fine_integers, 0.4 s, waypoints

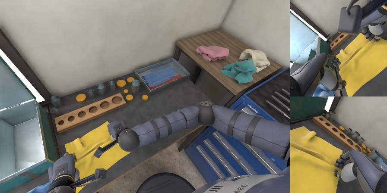R 428 222 14, 1 4 -100, 98 21 2, 7, tips 16 36 123, 23 56 124, 6 59 124, -10 41 62, -22 40 56. L 329 390 64, 4 7 -100, -98 -20 -6, 55, tips 15 -12 124, 23 -82 126, 6 -82 125, -10 -40 66, -22 -40 60. Base. Camera 170 213 665, 55 -26 -80, -33 -94 8
42835,22198,1383,-19635,-24280,-562,672,1566,3587,12253,2310,5588,12438,636,5930,12373,-987,4067,6172,-2162,3999,5579,32902,38994,6351,-23693,19372,146,5483,1507,-1204,12418,2328,-8199,12574,596,-8174,12518,-981,-4035,6648,-2168,-3952,5996,0,0,0

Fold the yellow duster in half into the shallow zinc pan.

42739,22193,1092,-19612,-24280,-499,0,1667,5000,11766,2220,4736,12161,615,5097,12160,-980,4063,5932,-2062,3999,5479,32934,39014,6325,-23697,19376,148,5531,1512,-1152,12430,2325,-8220,12575,596,-8194,12522,-984,-4016,6665,-2151,-3953,6005,-2,0,0
